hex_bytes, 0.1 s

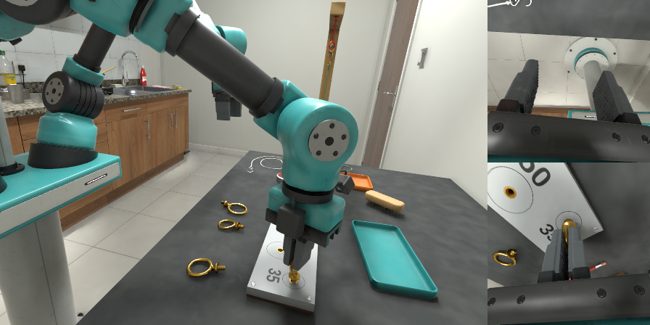R 98 262 348, 0 100 0, 77 0 -63, 5. L -33 131 799, 7 100 -3, -40 0 -92, 65. Camera 331, 2 33 95, 100 -6 0

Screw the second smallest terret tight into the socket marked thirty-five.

8008008007F47FAA86FFF8008008008008008004DF
